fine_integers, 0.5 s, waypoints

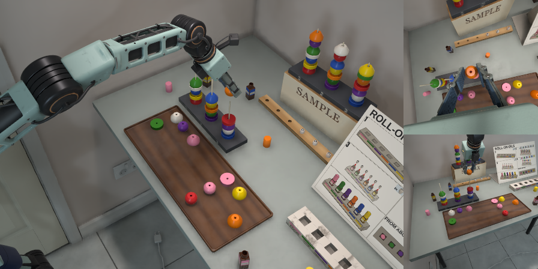R 831 -32 228, 49 -3 -87, -6 -100 1, 35. Camera 197 -749 1091, 39 53 -75, 80 -60 -1
83108,-3242,22775,30171,-879,7917,3459

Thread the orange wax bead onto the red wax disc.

83033,-3264,19797,30172,-880,7902,3082
